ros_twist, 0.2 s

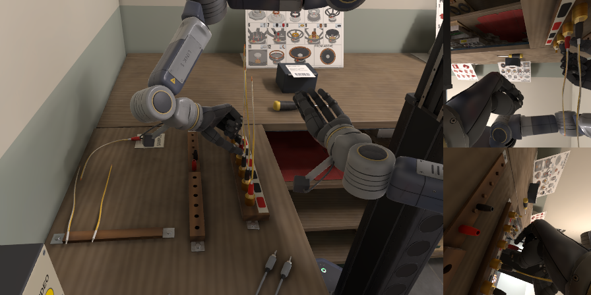R 316 -87 66, -73 30 -62, -38 -93 0, 8, tips 15 30 124, 15 64 125, 6 43 74, -10 40 66, -21 39 60. L 199 -58 196, 34 -82 46, 48 57 66, 0, tips 15 -41 123, 22 -51 126, 4 -50 125, -12 -51 122, -27 -53 109. Base. Camera 466 542 493, -14 -82 -56, -99 15 3

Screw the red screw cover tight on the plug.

right_twist: {linear: {x: -0.002, y: 0.001, z: 0.000}, angular: {x: 0.00, y: 0.00, z: 0.00}}
right_gripper: {position: 0.002}
right_thumb: {thumb_x: 0.000, thumb_y: 0.010, thumb_z: 0.000}
right_index: {index_x: 0.000, index_y: -0.009, index_z: 0.000}
right_middle: {middle_x: 0.000, middle_y: 0.000, middle_z: 0.000}
right_ring: {ring_x: 0.000, ring_y: 0.000, ring_z: 0.000}
right_little: {little_x: 0.000, little_y: 0.000, little_z: 0.000}
left_twist: {linear: {x: 0.000, y: 0.000, z: 0.000}, angular: {x: 0.00, y: 0.00, z: 0.00}}
left_gripper: {position: 0.000}
left_thumb: {thumb_x: 0.000, thumb_y: 0.000, thumb_z: 0.000}
left_index: {index_x: 0.000, index_y: 0.000, index_z: 0.000}
left_middle: {middle_x: 0.000, middle_y: 0.000, middle_z: 0.000}
left_ring: {ring_x: 0.000, ring_y: 0.000, ring_z: 0.000}
left_little: {little_x: 0.000, little_y: 0.000, little_z: 0.000}
cmd_vel: {linear: {x: 0.000, y: 0.000}, angular: {z: 0.00}}
